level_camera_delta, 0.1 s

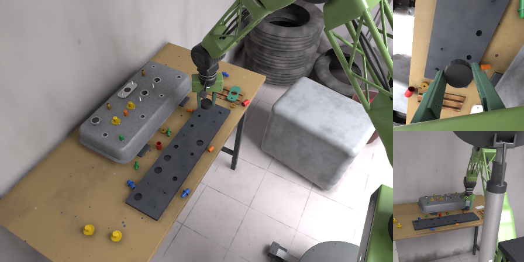R 39 845 824, 0 100 0, -100 0 -6, 44. Camera 933, 0 77 63, 100 0 0

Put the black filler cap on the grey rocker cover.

R449468487500490500491
